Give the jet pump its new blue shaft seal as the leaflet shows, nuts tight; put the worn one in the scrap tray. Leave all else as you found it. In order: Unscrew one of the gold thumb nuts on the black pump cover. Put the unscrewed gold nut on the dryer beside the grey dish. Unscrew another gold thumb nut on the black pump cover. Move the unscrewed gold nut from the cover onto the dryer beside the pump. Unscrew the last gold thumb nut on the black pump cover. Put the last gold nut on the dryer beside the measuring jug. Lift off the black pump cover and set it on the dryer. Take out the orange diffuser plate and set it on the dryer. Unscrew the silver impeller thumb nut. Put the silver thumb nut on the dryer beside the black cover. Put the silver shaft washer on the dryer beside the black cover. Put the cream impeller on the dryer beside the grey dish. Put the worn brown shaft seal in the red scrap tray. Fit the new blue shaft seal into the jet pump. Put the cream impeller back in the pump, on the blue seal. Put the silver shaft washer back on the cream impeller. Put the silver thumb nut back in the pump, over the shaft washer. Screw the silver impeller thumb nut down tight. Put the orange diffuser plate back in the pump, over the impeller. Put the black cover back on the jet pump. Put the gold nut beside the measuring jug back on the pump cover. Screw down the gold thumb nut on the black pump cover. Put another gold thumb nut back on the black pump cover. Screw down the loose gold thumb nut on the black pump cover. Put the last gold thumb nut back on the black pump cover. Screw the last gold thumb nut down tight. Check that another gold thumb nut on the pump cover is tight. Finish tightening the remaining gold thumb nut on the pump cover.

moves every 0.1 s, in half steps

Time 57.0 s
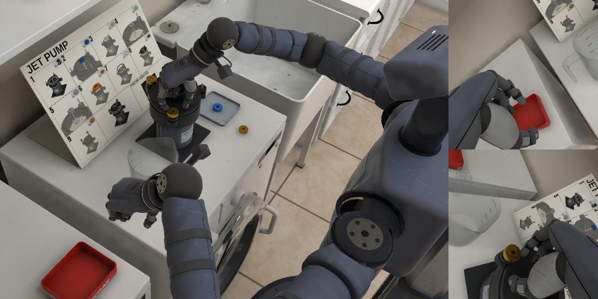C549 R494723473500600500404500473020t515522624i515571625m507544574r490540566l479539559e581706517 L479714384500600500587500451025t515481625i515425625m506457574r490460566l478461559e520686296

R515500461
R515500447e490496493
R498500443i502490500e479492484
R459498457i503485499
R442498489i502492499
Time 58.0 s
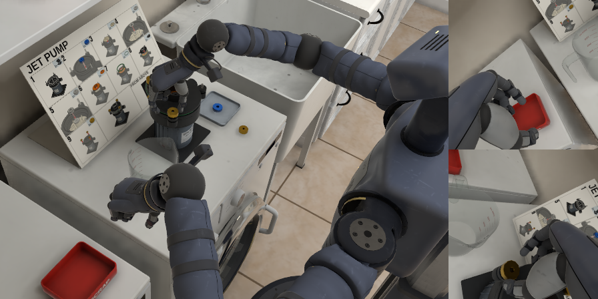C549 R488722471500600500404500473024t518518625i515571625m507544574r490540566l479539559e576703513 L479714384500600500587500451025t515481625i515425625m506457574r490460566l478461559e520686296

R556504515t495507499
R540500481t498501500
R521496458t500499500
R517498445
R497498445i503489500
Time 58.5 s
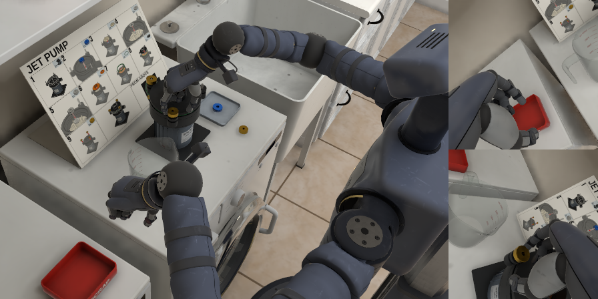C549 R496723468500600500403500474025t515523624i513582626m506544574r490540566l479539559e580706517 L478714385500600500587500451025t515481625i515425625m506457574r490460566l478461559e520686296

R458498459i503485499
R442498489
R461502520i500499500
R481502541i499502500
R485500551
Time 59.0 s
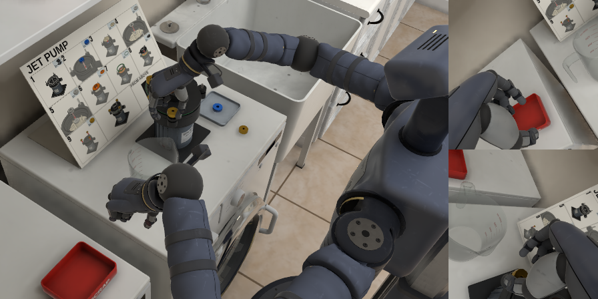C549 R488722464501600500404501473022t521520625i516569625m506544574r490540566l479539559e574704511 L479714384500600500587500451025t515481625i515425625m506457574r490460566l478461559e520686296

R504500551t493505500
R541502543t492511499
R556504515t495507499e546504539
R540500481t498501500e518498516
R521496458t500499500e497502497
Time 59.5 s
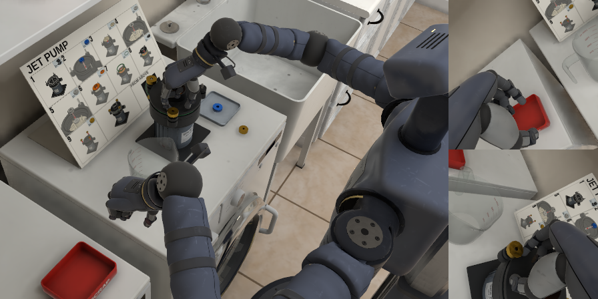C549 R495723473500600500404500473019t514524624i515571625m507544574r490540566l479539559e582705518 L479714385500600500587500451025t515481625i515425625m506457574r490460566l478461559e520686296

R518498447i501497500
R498500449i502489500
R457500464i502486499
R441498490i501494499
R461500520i501500500
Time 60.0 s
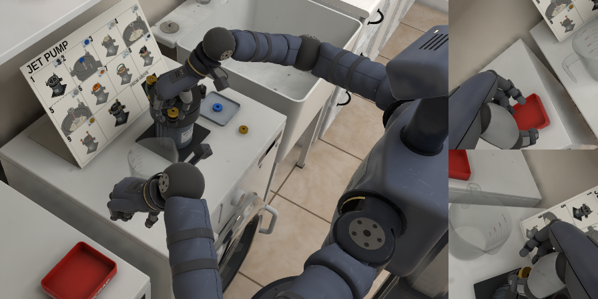C549 R491722462500600500404500473019t515523624i515569625m506544574r490540566l479539559e574704511 L479714384500600500587500451025t515481625i515425625m506457574r490460566l478461559e520686296

R482500539i500502500
R485500551
R502502548t493508499i499501500
R543502536t495511499
R561502511t499504500
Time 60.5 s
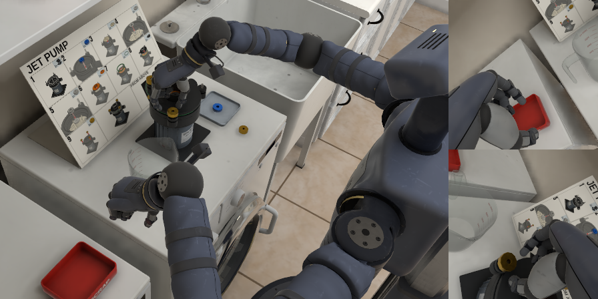C549 R490723473500600500404500473019t514523624i515571625m506544574r490540566l479539559e579704515 L478714385500600500587500451025t515481625i515425625m506457574r490460566l478461559e520686296

R541498480t501500500
R519496459
R517500448
R497500450i502488499
R458500465i502486499
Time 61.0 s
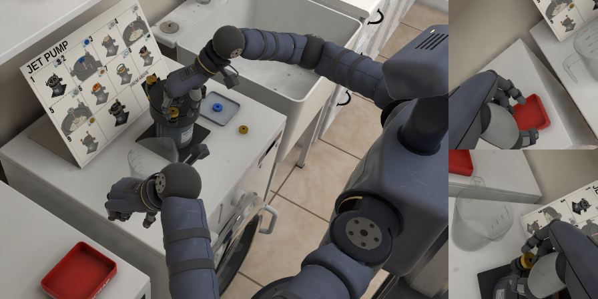C549 R496723465500600500404500473022t515523624i514577626m506544574r490540566l479539559e579706515 L478715384500600500587500451025t515481625i515425625m506457574r490460566l478461559e520686296

R441498490i501495500
R461502520i500501500
R482502539
R485500551
R503500550t493507499e519494520
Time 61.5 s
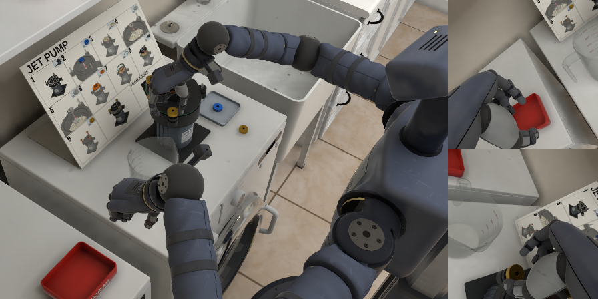C549 R488722467501600500404501473028t521515625i515570625m506544574r490540566l479539559e575704512 L479714384500600500587500451025t515481625i515425625m506457574r490460566l478461559e520686296

R542502538t495511499
R561502511t499504499
R541498480t500501500
R519498459t501499500
R515500447
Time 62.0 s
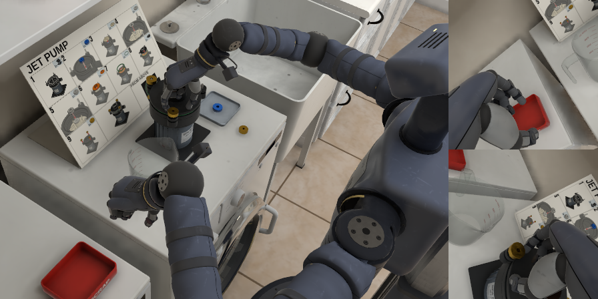C549 R496722471499600500403499474024t514524624i513581626m507544574r490540566l479539559e581705517 L479714385500600500587500451025t515481625i515425625m506457574r490460566l478461559e520685296

R498500446i503488500
R457498464i502486499
R441498490i500495500
R461502520i499500500
R481502541i499502500
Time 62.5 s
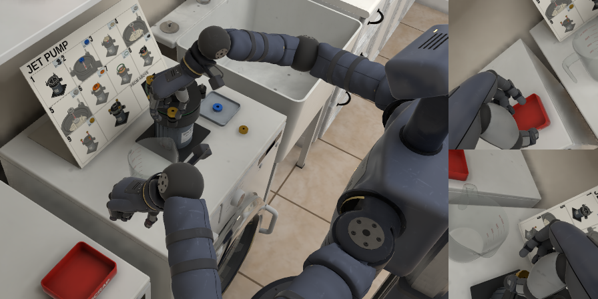C549 R488722463501600500404501473021t519521624i515569625m506544574r490540566l479539559e574704511 L479714384500600500587500451025t515481625i515425625m506457574r490460566l478461559e520685296

R483500552i500502500
R493502539t493505500
R515504510t492511499
R529504487t496508499
R526500484t497506499
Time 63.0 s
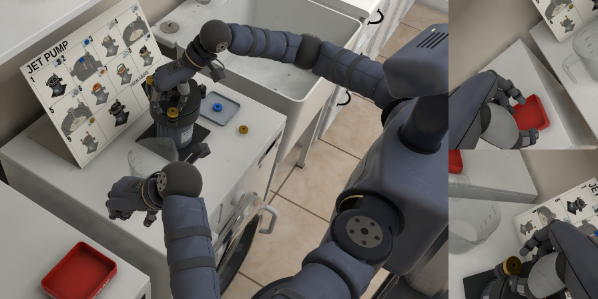C549 R490723469500600500404500473019t514523624i515571625m506544574r490540566l479539559e577704514 L478714385500600500587500451025t515481625i515425625m506457574r490460566l478461559e520686296

R516498490t500501500
Rt502498500
R500502503
hold
hold
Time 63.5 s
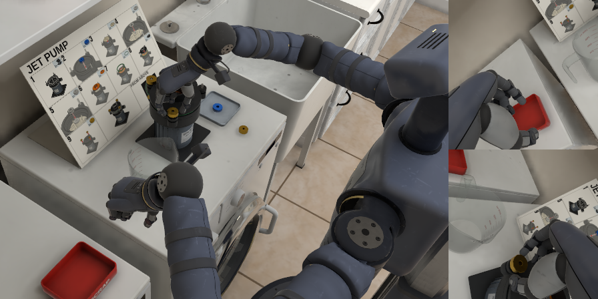C549 R492723468500600500404500473019t514523624i515571625m506544574r490540566l479539559e577705514 L479714385500600500587500451025t515481625i515425625m506457574r490460566l478461559e520685296

R501498499
hold
hold
hold
R497500500
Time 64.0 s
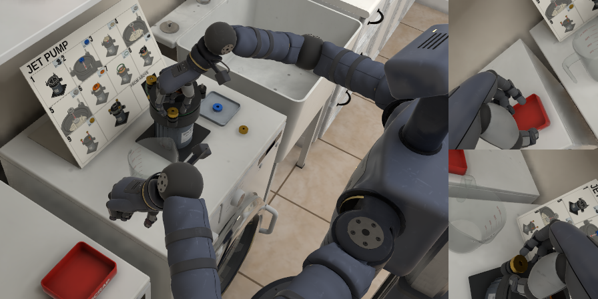C549 R492723468500600500404500473019t514523624i515571625m506544574r490540566l479539559e577705514 L479714384500600500587500451025t515481625i515425625m506457574r490460566l478461559e520685296

hold
hold
hold
Rt501504500i500495500
hold
Ri500495500
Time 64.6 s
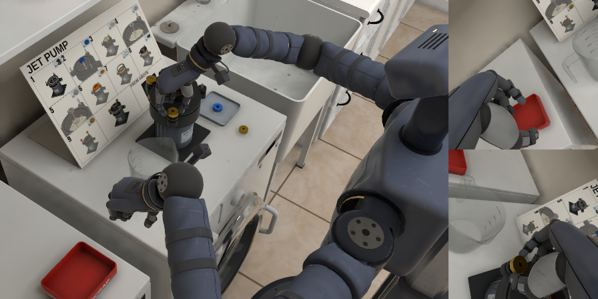C549 R491723468500600500404500473015t515526624i515567626m507544574r490540566l479539559e577705514 L479714384500600500587500451025t515481625i515425625m506457574r490460566l478461559e520685296

Rt500500501i500495500
Rt500504500i500495499m500500499r500500499
Rt501509498i501491497m500500497r500500497l500500497
Rt501507498i501494498l501500497
Rt501510498i501492498m500500497r500500497
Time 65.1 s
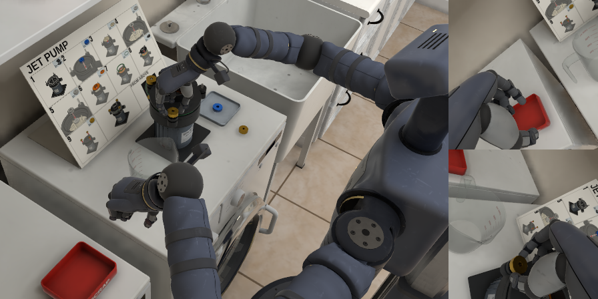C549 R491723468500600500404500473013t515527624i515565625m507544572r490540564l479539557e577705514 L479714384500600500587500451025t515481625i515425625m506457574r490460566l478461559e520685296

R501498499i501491498m500500497r500500497l501501498
R501496499m500500497r500500497l500500498
R500492500i501490498m500500497r500500497l500500498
R500490500t501510498m500500497r500500497l500500498
R500492500i502489497m500500497l500501498
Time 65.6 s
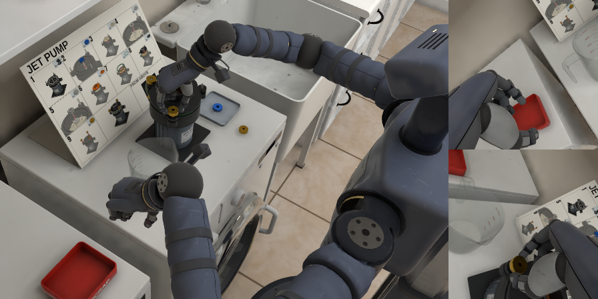C549 R491721468500600500404500473013t515527624i515565626m507544567r490540560l479540554e577704514 L479714384500600500587500451025t515481625i515425625m506457574r490460566l478461559e520685296

R501496499t501511497m500500497r500501497l500501498
Rm500500497l500501498
Rt501512497
Rm500501498r500501499l500501499
Rt502512497i502488497
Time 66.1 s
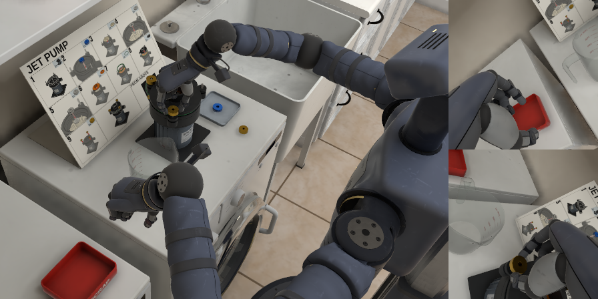C549 R491721468500600500404500473013t514527624i515565625m507545563r490541557l478541551e577704514 L479714384500600500587500451025t515481625i515425625m506457574r490460566l478461559e520685296

Rr499502499
Rt502513497
R501498499i501487496
hold
Rt502514497
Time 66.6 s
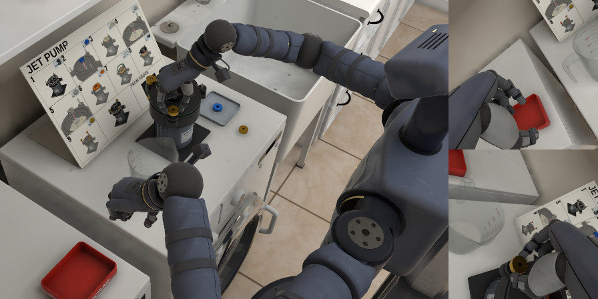C549 R491721468500600500404500473013t514527624i515565626m507545563r490542556l478542551e577704514 L479714384500600500587500451025t515481625i515425625m506457574r490460566l478461559e520685296

Rt502514496i502486496
R500496500t502515496
R500482500i502485496
R501466504
R505454528t502515496
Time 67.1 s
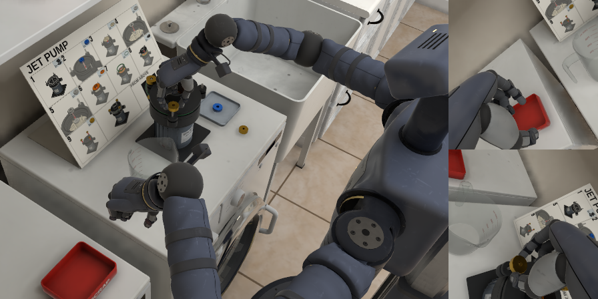C549 R492716468500600500404500473012t515528624i515565626m507545562r490542556l478542551e576702514 L479714384500600500587500451025t515481625i515425625m506457574r490460566l478461559e520685296

R509452558i502484495e519472523
R512468585t502516496i503484495e529478530
R513488601t502516495e540494533
R515500608t502517495i503483495e540500531
R513500606i502483494e536498526
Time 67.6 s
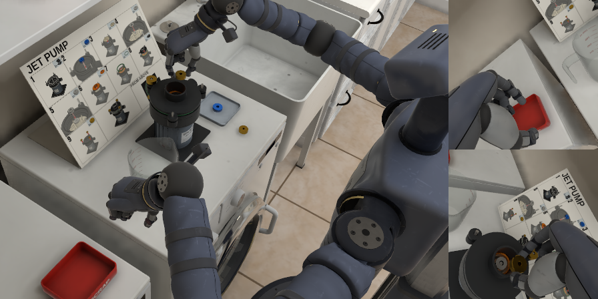C549 R495711493500600500404500473012t515528624i516565626m507545562r490542556l478542551e584698521 L479714385500600500587500451025t515481625i515425625m506457574r490460566l478461559e520686296

R515500605e535494525
R515502605e531496521
R513510604
R512524596
R508556570
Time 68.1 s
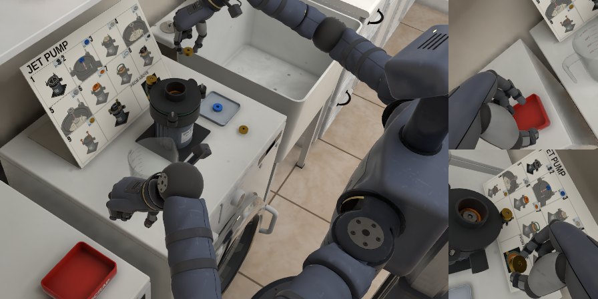C549 R498715519500600500404500473012t515528624i515564625m507545562r490542556l478542551e592698526 L479714385500600500587500451025t515481625i515425625m506457574r490460566l478461559e520686296

R505584540
R502602517
R501604504
R501606499
R501604499
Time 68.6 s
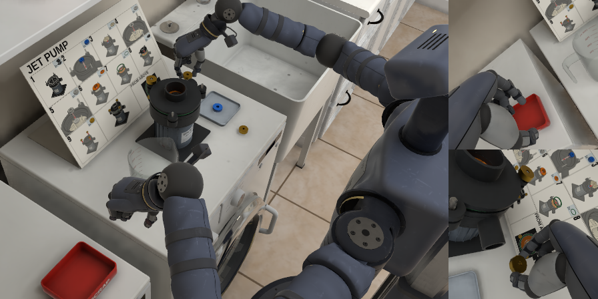C549 R499742523500600500404500473012t515528624i515564625m507545562r490542556l478542551e597711526 L479714384500600500587500451025t515481625i515425625m506457574r490460566l478461559e520686296

R500604500e514540492
R499598499e510534490
R501576499
R501550499
R500530500
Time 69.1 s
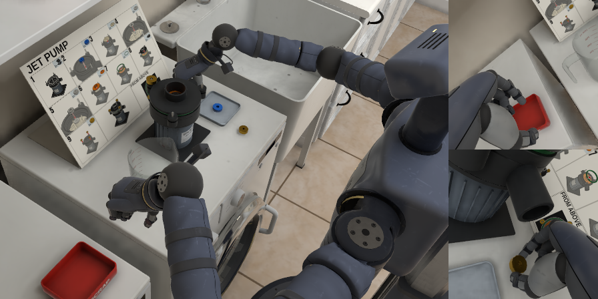C549 R499762523500600500404500473012t515528624i515564625m507545562r490542556l478542551e600719523 L479714385500600500587500451025t515481625i515425625m506457574r490460566l478461559e520685296

R500520500
R500512500
hold
hold
hold
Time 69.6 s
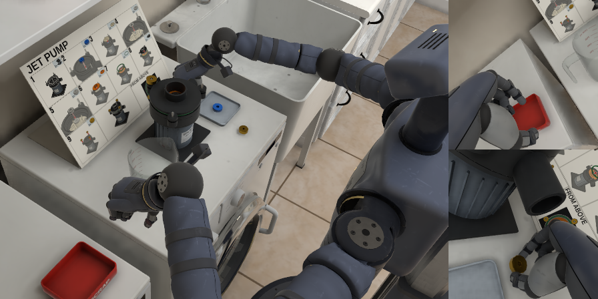C549 R499764523500600500404500473012t515528624i515564625m507545562r490542556l478542551e600721523 L479714384500600500587500451025t515481625i515425625m506457574r490460566l478461559e520686296

Rt501509498i502491498
R500498500t500499500i500499500
Rt500499500i500501500
Rt500498500i500503500
Rt500497500i500504500
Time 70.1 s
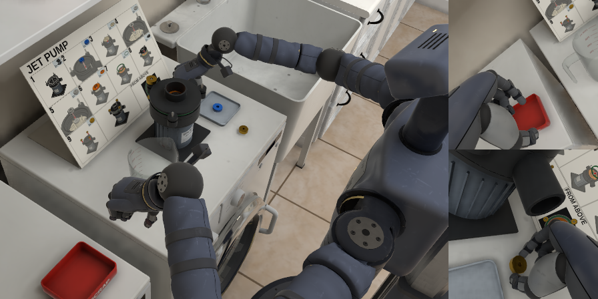C549 R499764523500600500404500473015t515525624i515567626m507545562r490542556l478542551e599721523 L479714384500600500587500451025t515481625i515425625m506457574r490460566l478461559e520686296

Rt500493500i500508500m500499503r500499502l500499501
Rt500494500m500499507r501497503l500500503
Rt500497500m500498507r500498506l500499504
Ri500501500m499499507r500499504l501497504
Rm499500505r500500503l501498505
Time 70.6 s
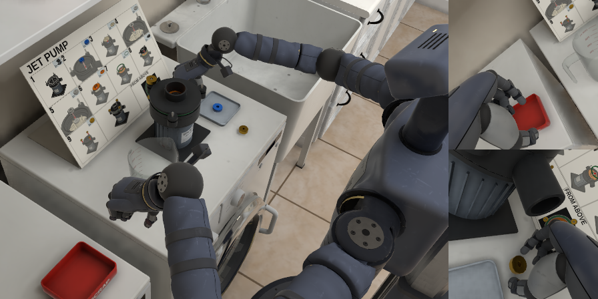C549 R498764523500600500404500473024t514520624i515574626m506543571r490540562l478539556e599721523 L479714384500600500587500451025t515481625i515425625m506457574r490460566l478461559e520685296

R501498501r500500502
Rr500500502
R500496500m500501501r500500502l500500502
Rr500500502
R500492500m500500501r500500502
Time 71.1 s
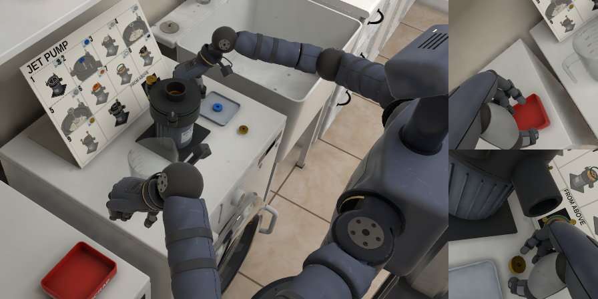C549 R499763523500600500404500473025t514520624i515574626m506544574r490540565l478539560e599720523 L479714384500600500587500451025t515481625i515425625m506457574r490460566l478461559e520685296

R501480499
R500460500500508500500
R500438500500522500500
R500422500500534500500
R501418499500538500500
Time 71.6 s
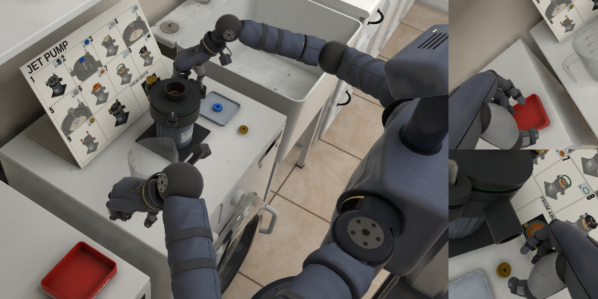C549 R499749523500600500400500491024t514520624i515574626m506543574r490540566l478539560e600716525 L479714384500600500587500451025t515481625i515425625m506457574r490460566l478461559e520685296

R500418500500536500500
R500418500500536500500
R500418500500536500500
R500418500500536500500e483458505
R497424497499536499500
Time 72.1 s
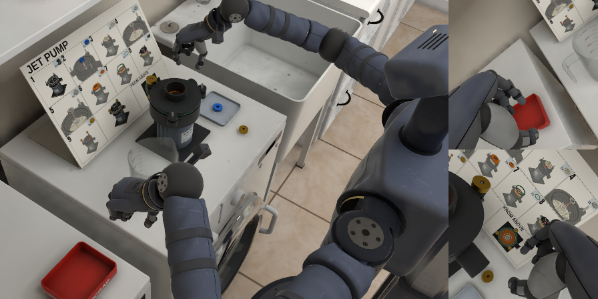C549 R499727523500600500403499524024t514520624i515574626m506543574r490540566l478539560e598707527 L479714384500600500587500451025t515481625i515425625m506457574r490460566l478461559e520686296

R494434494499536499500
R489448488500536500500
R486460483500536500500
R481472477501536499500
R477482473501536499500
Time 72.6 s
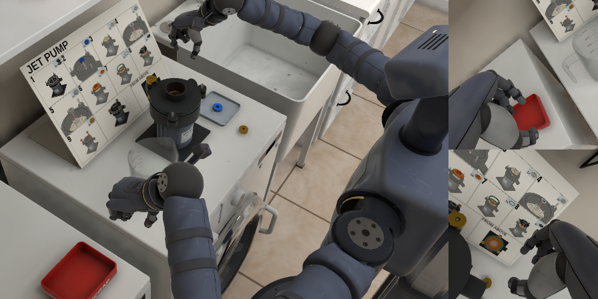C549 R495716518500600500416500555024t514520624i515574626m506543574r490540566l478539560e589700524 L479714384500600500587500451025t515481625i515425625m506457574r490460566l478461559e520686296

R472490468500536500500
R468496467500536500500
R467502462501536499500
R467502462501536499500
R467502462500536500500
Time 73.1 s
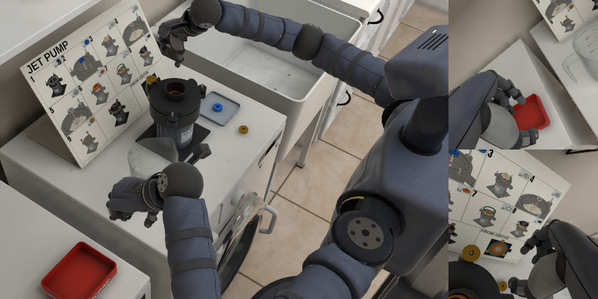C549 R486715509500600500439500580024t514520624i515574626m506543574r490540566l478539560e575697514 L479714384500600500587500451025t515481625i515425625m506457574r490460566l478461559e520686296

R468502464500536500500
R468502464500536500500
R468502464500536500500
R470502465500536500500
R472502468503532500500
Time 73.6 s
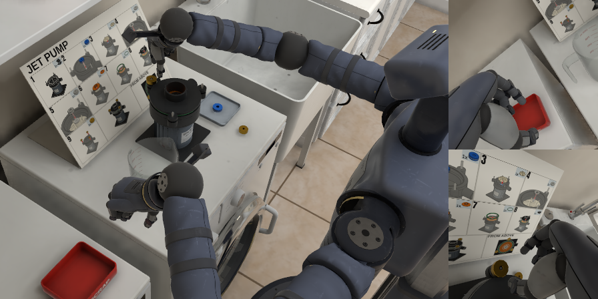C549 R478716500500600499469501595024t514520624i515574626m506543574r490540566l478539560e562693498 L479714384500600500587500451025t515481625i515425625m506457574r490460566l478461559e520686296

R479502475503524500500
R489500486500514500500
R496500496
R499500499500502500500
hold
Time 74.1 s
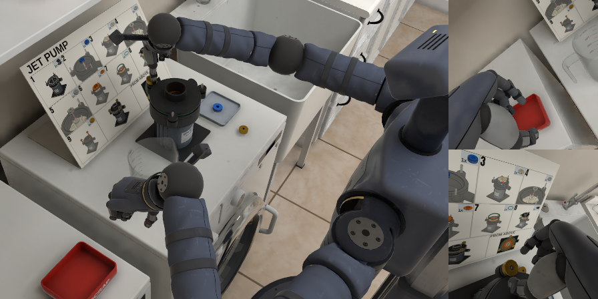C549 R476716497500600500478500598024t514520624i515574626m506543574r490540566l478539560e557690490 L479714385500600500587500451025t515481625i515425625m506457574r490460566l478461559e520686296

hold
hold
R500514500t501503499i500496499
R500528500t501509498i501491498m500500498r500501499l501500498e506514506
R501536501t500503500i500496500m500501500r500501500l501500500e505516509
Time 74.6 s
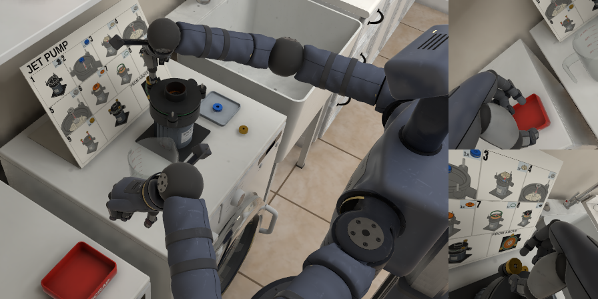C549 R475719497500600500478500598019t515523624i515571625m506543574r490540566l479539560e557692490 L479714384500600500587500451025t515481625i515425625m506457574r490460566l478461559e520686296

R504530499t501507499i501493499m500500498r500500499l500500498
R523518484t500499500i499500500m500500501r500500501l500500501
R537506473t500497501i499503501m500500501e519514532
R513500476i499501500e503492509
R478500485e485476476
